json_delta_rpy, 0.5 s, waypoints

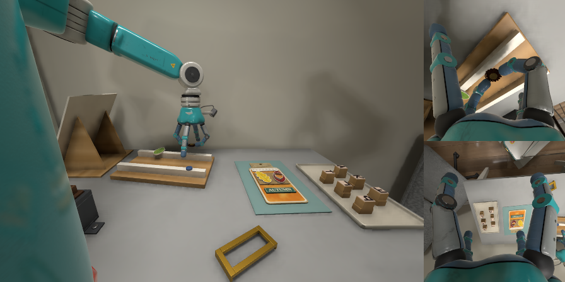R 418 -32 1057, 0 0 -100, 0 100 0, 126, tips 0 -73 123, 72 0 123, 0 72 123, -72 0 123. L 397 474 862, -6 -5 -100, 64 -77 0, 22, tips 0 18 110, 85 0 118, 0 -18 110, -79 0 120. Head 49 19. Camera 138 71 1045, 62 72 -33, 76 -65 0

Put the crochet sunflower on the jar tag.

{"right": {"position": {"x": 0.3, "y": -0.4, "z": -0.2}, "rotation": {"roll": 0.0, "pitch": 0.0, "yaw": 0.1}}, "left": {"position": {"x": 39.3, "y": -94.5, "z": 24.1}, "rotation": {"roll": 1.4, "pitch": -1.7, "yaw": 4.0}, "grip": 0.06, "thumb": {"thumb_x": 0.0, "thumb_y": -2.5, "thumb_z": -1.4}, "index": {"index_x": 1.5, "index_y": 0.0, "index_z": -1.0}, "middle": {"middle_x": 0.0, "middle_y": 4.7, "middle_z": -1.6}, "ring": {"ring_x": 1.4, "ring_y": 0.0, "ring_z": 0.2}}}
